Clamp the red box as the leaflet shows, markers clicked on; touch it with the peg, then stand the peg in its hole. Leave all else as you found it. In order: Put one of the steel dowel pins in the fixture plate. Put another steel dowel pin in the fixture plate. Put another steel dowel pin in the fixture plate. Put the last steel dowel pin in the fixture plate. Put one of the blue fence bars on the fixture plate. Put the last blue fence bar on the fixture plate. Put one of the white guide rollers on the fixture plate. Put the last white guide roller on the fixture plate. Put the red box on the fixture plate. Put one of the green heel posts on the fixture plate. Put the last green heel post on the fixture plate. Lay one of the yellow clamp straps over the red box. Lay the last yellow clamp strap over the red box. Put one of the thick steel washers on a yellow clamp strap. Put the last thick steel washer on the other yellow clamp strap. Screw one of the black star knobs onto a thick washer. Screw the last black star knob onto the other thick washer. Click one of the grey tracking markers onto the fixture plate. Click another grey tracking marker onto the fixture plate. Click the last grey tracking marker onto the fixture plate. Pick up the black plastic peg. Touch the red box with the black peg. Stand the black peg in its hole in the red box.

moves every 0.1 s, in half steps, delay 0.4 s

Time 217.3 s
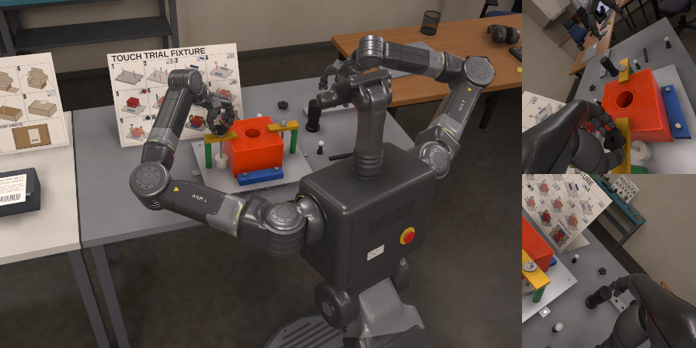C542 R566718589500600500447500584096t515488623i523605624m506603625r491540566l478539559e657686566 L479730557500600501430501428031t520476624i525429626m505432625r490457556l478458551e445711472

R474514540500488500500t500514502i500489501m500488500 Lt500501500i500499500m500499500
R456528570500480500500t500512501i500486501m500488500
R442538591500474500500t500508500i500488500m500488500 L501496497t499502500i500499500m500498500
R436542603501470502500i500490500m500494500e440510533 Lt499501500i500498500m500498500
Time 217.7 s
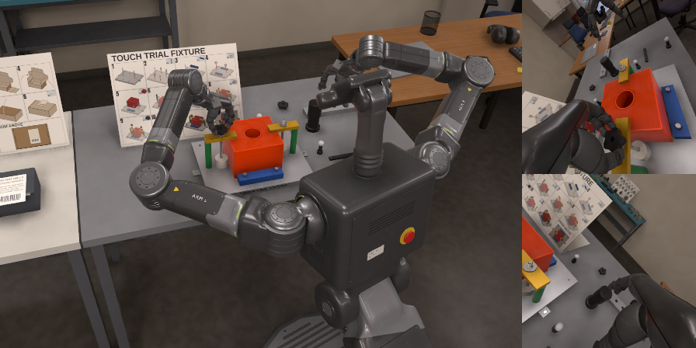C542 R566719590500600500446500584096t515491624i523603625m506603625r491540566l478539559e657686566 L479729557500600502430501428031t520476624i525428626m504432625r490457556l478458551e445711472

R432542609503470501500i500496500m500495500e428508534 Lt499503500i500496500m500496500
R432542609503470501500t500501498i500497500m500496500 L501480497t496509500i499492500m501489500r500502504l501502504
R430544609503470501500t500498500i500499500m500499500 L498456496t496509500m501489500r500501503l500501503
R433542606501470502500t500504501i500496500m500496500r500500499l501500499 L495450489500490500500t496506500m502493500r500502507l501502505
